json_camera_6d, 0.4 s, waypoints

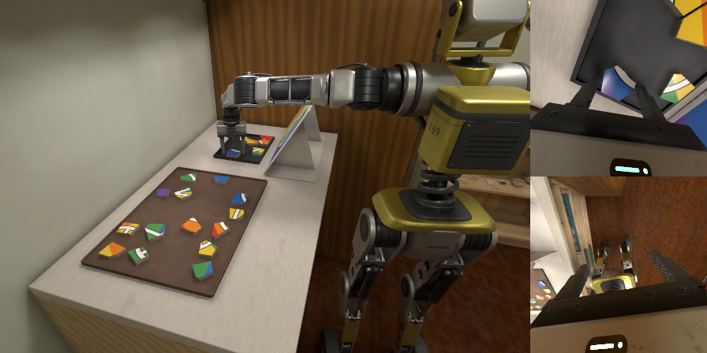R 594 -368 902, 0 84 54, 100 3 -5, 110. L -130 -105 1177, 0 84 54, 100 -2 3, 69. Base. Camera 1441, 0 -84 -54
{"right": {"position": [0.594, -0.368, 0.902], "rotation": [0.056, -0.542, 0.839, 0.998, 0.029, -0.048], "gripper": 0.110}, "left": {"position": [-0.130, -0.105, 1.177], "rotation": [-0.035, -0.541, 0.840, 0.999, -0.020, 0.029], "gripper": 0.069}, "base": [0.000, 0.000, 0.000]}

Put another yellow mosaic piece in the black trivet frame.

{"right": {"position": [0.594, -0.368, 0.902], "rotation": [0.056, -0.542, 0.839, 0.998, 0.029, -0.048], "gripper": 0.110}, "left": {"position": [-0.130, -0.108, 1.175], "rotation": [-0.035, -0.539, 0.841, 0.999, -0.018, 0.030], "gripper": 0.061}, "base": [0.000, 0.000, 0.000]}
